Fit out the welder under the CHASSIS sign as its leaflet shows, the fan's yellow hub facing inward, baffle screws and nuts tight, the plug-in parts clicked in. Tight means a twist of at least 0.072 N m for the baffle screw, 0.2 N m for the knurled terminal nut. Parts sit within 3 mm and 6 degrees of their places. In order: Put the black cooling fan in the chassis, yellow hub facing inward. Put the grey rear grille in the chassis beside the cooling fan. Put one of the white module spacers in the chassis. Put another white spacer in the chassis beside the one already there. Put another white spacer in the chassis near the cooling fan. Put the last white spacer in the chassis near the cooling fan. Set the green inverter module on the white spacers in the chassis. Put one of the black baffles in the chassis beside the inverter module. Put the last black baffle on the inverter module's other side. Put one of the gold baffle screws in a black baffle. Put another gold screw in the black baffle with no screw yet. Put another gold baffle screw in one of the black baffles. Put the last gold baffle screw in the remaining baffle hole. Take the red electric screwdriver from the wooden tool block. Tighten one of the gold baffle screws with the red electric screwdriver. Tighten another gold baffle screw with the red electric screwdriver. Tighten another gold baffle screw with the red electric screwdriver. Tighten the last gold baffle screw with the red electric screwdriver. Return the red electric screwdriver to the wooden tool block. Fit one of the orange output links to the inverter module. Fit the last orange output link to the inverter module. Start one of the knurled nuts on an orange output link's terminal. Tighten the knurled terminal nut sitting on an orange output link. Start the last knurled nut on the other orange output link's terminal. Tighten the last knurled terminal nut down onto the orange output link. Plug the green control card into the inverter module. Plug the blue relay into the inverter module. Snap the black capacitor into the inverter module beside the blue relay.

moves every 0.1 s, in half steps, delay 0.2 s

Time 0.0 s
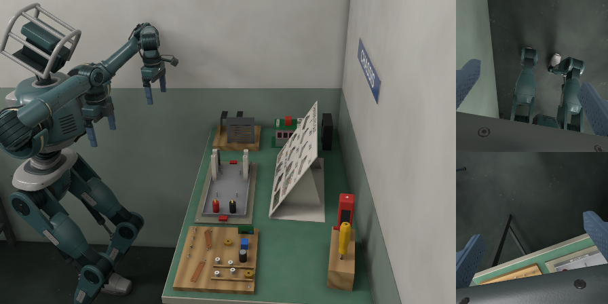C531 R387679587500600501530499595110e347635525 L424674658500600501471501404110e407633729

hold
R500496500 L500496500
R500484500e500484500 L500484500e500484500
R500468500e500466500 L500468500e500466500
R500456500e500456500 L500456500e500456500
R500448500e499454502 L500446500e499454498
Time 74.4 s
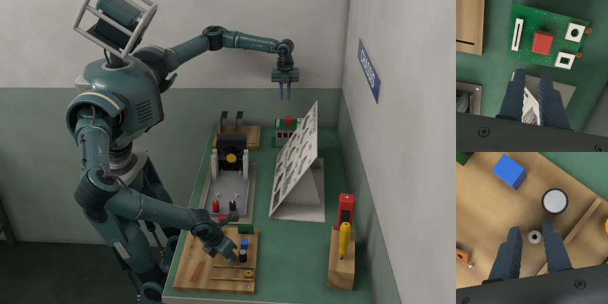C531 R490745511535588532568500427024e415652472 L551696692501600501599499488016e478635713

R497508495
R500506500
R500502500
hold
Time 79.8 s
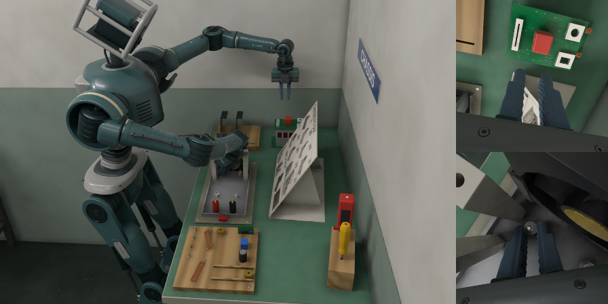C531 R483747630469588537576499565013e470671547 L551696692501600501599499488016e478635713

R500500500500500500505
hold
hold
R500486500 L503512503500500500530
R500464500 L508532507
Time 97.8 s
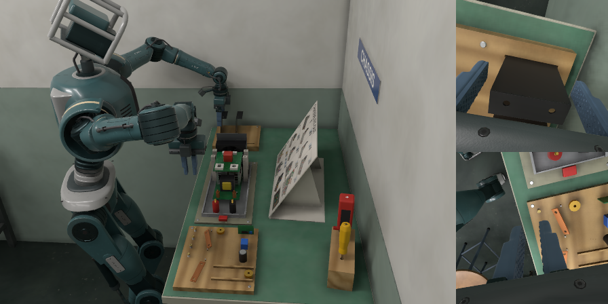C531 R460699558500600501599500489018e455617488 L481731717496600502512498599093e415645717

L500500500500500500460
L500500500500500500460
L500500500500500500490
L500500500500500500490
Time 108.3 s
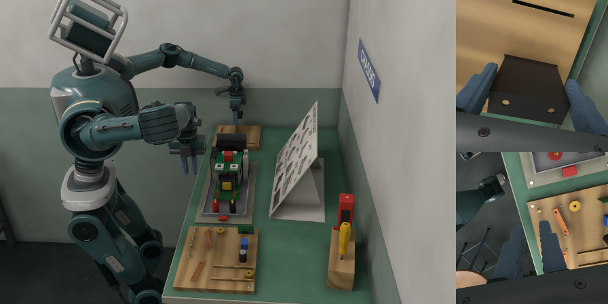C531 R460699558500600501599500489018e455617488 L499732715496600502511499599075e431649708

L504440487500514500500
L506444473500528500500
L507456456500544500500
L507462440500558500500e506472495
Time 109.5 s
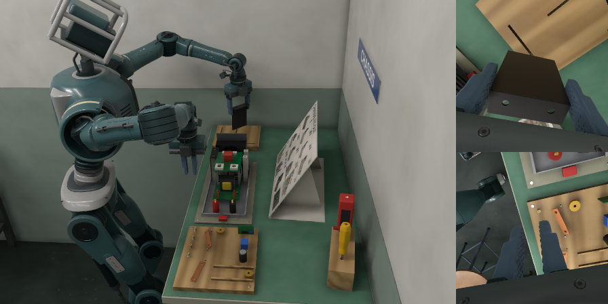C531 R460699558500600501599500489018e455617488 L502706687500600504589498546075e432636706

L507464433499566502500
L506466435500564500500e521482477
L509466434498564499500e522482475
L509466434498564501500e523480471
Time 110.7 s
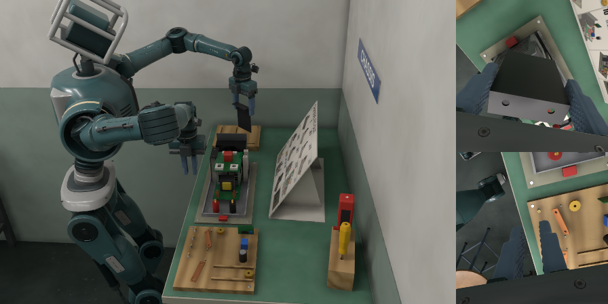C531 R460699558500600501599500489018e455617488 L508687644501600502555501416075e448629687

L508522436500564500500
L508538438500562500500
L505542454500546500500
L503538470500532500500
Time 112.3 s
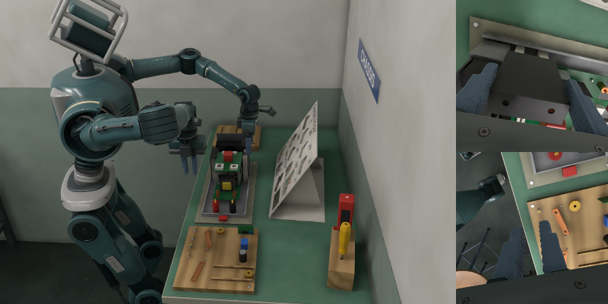C531 R460699558500600501599500489018e455617488 L511718625498600501489501401075e457646672

L498524499
L498508499
hold
hold
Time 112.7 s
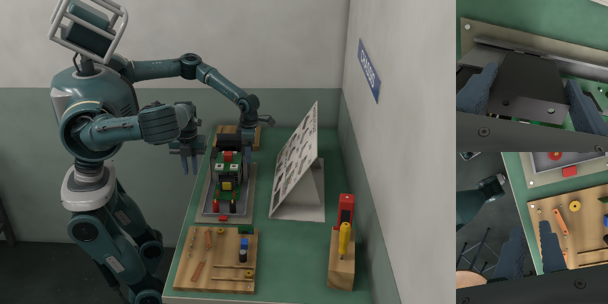C531 R460699558500600501599500489018e455617488 L510724625498600501489501401075e457649672

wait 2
L500506500
L500514500
L500520500
L500520500
hold
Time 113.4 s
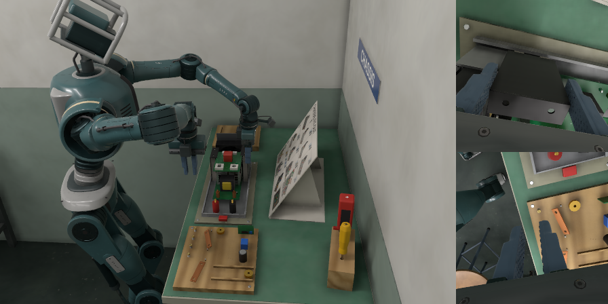C531 R460699558500600501599500489018e455617488 L510726625498600501489501401075e457650671

L499504498
hold
L500500500
hold
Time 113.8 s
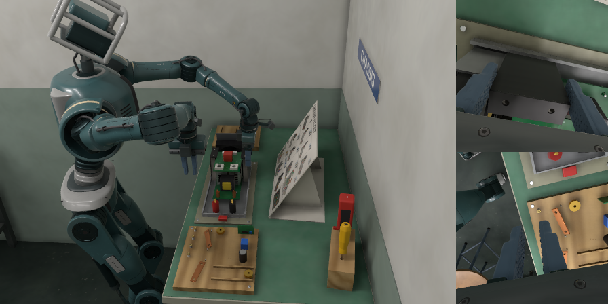C531 R460699558500600501599500489018e455617488 L510728624498600501489501401075e457651671

L500500500
L500500500499500502510
L498500499499500502509
hold
L500500500
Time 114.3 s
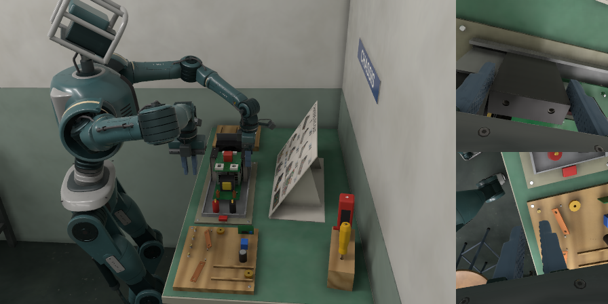C531 R460699558500600501599500489018e455617488 L510728624497600501489501401084e457652671

R501504498 L502496501
R500522492502500501500 L500476500
R500546485504500499500 L500454500
R501570475506500500500e499556475 L499432504
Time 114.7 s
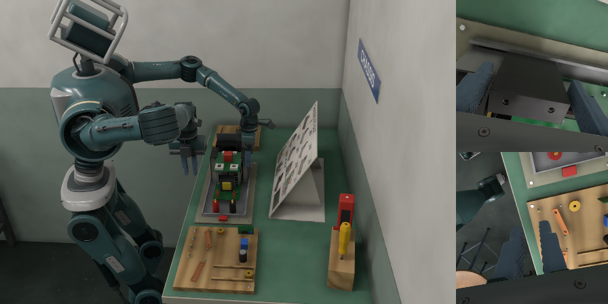C531 R461701557500600501599500489018e455618487 L510726625497600501489501401084e457650671

R502586471506500500500e496576463 L499422512
R501594469509500498500e485592458 L494426536
R501592469509500498500e475592457 L486438561501500498500
R501590467507500498500e470578460 L482456582
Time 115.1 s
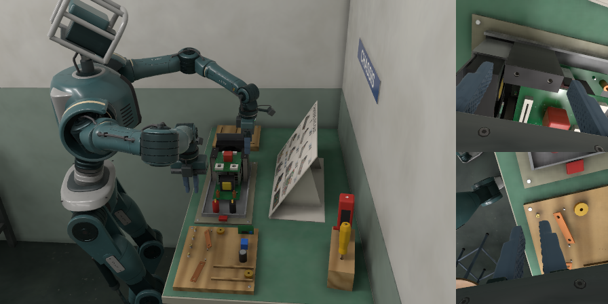C531 R461718552500600507599501489018e454633480 L509711628498600501489501401084e455642676

R501588469507500498500 L481470592
R501572475506500500500e476548481 L481480594e456482564
R501552482504500499500 L481482594500500500500
R501528490 L480480596
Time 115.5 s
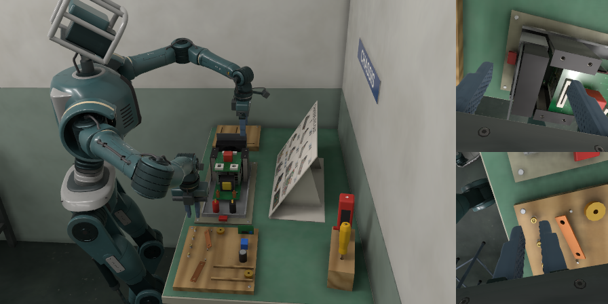C531 R461736545501599512599501490018e448648473 L505704647499600501489501401084e446637691

L480482596500500500500
L481480594501500498500
L482482589
L486484571
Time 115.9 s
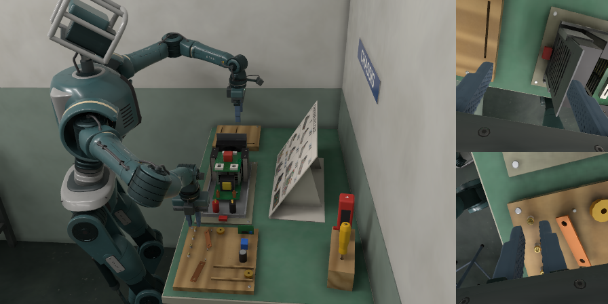C531 R461740544501599513599500489018e447650472 L501699668500600501489501401084e435636703

L491490554
L494494527500500500500
hold
hold
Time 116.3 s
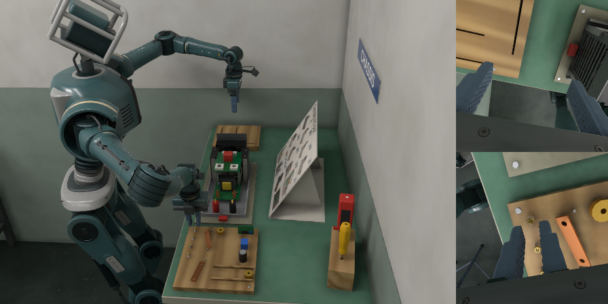C531 R461740544501599513599500489018e447650472 L499697679500600501489501401084e429636708

hold
hold
hold
R499514502
R499528504
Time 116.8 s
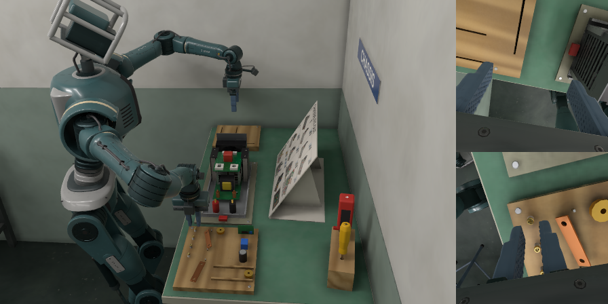C531 R461740544501599513599500489018e447650473 L498697679500600501489501401084e429636708

R497532503
R498526501
R499516502
hold
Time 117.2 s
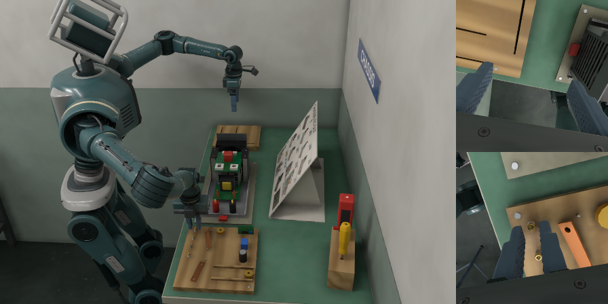C531 R460745545501599513599500489018e449653474 L499697679500600501489501401084e429636708

hold
R498498499500500500496
hold
R500500500500500500496
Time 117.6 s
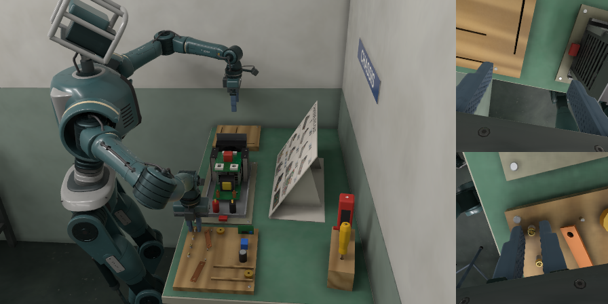C531 R460746545501599513599500489018e449653475 L498697679500600501489501401084e429636708

hold
R500500500500500500497
R500500500
hold
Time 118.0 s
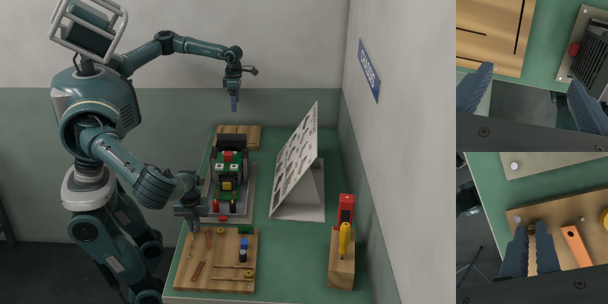C531 R460746545501599513599500489009e449653475 L499697679500600501489501401084e429636708

hold
R500486500
R501470502
R507452512
R514442529e516470509
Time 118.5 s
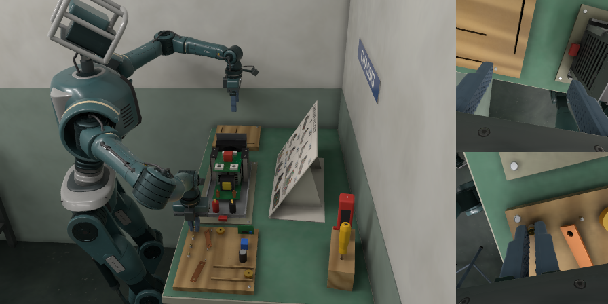C531 R460744545501599513599500489008e449652474 L499697679500600501489501401084e429636708

R529446556
R542454579
R547458589
R547458589502500501500
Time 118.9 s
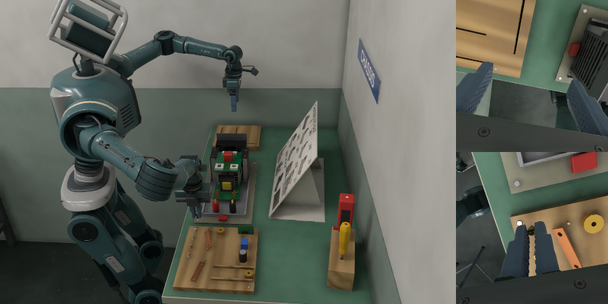C531 R465733554501599513599500489008e457647481 L498697679500600501489501401084e429636708

R547458589e550480579 L500500500
R547458589
R547458589
R547458589
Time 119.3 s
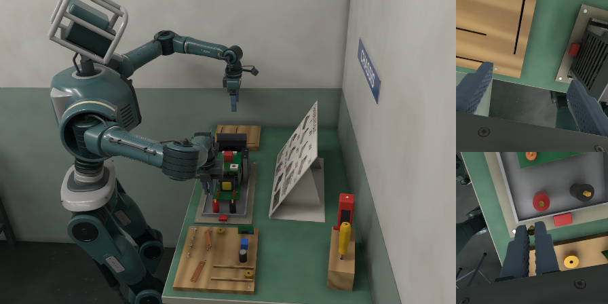C531 R476724573501599513599500489008e468643498 L499697679500600501489501401084e429636708

R547458589
R546460586
R546458591
R548462591
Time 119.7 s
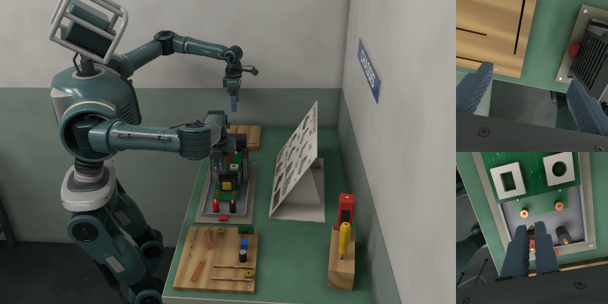C531 R486715592501599513599500489008e474641516 L499697679500600501489501401084e429636708

R549478589
R548496591
R548508593500500500500
R547518589
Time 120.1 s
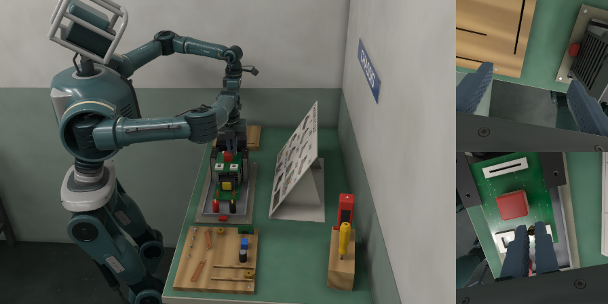C531 R497709612501599512599500489008e476641537 L499697679500600501489501401084e429636708

R535526564
R522532538
R512522516
hold
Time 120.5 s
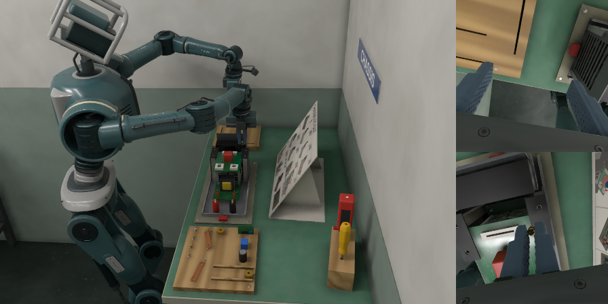C531 R505713628501599512599501489008e472647556 L499697680500600501489501401084e429636708

hold
hold
hold
hold
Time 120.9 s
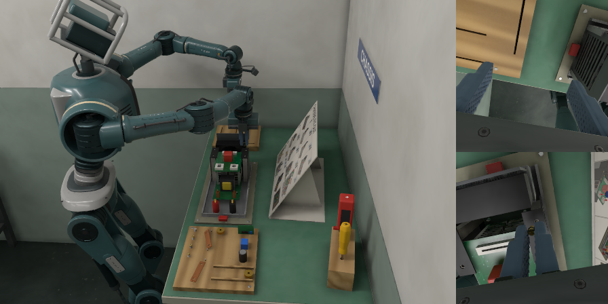C531 R506715629502599512599500489008e472648556 L499697679500600501489501401084e429636708

R502502499
hold
hold
hold
R502508499
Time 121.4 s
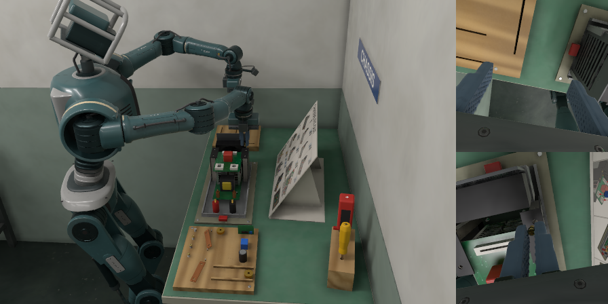C531 R507715629502599512599500489008e472648556 L499697679500600501489501401084e429636708

R504516499499500498500
R504518499
R502514501
R502510501
R500510500
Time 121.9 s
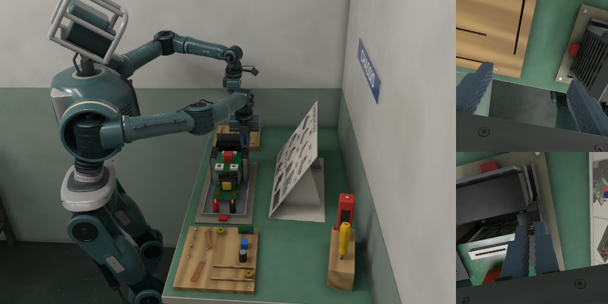C531 R507718629503599512599499489008e472650557 L499697679500600501489501401084e429636708

R500510500
R500510500
hold
hold
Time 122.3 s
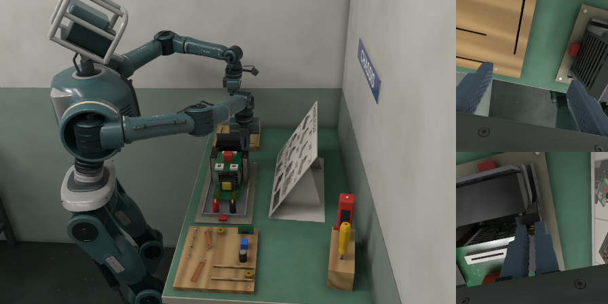C531 R508720629503599512599498489008e472651557 L499697679500600501489501401084e429636708

hold
R500500500500500500510
hold
hold
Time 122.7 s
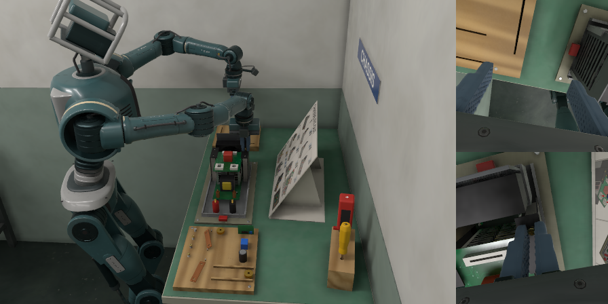C531 R507721629503599512599498489009e472651557 L499697679500600501489501401084e429636708

hold
R499486498
R496462493
R487452473
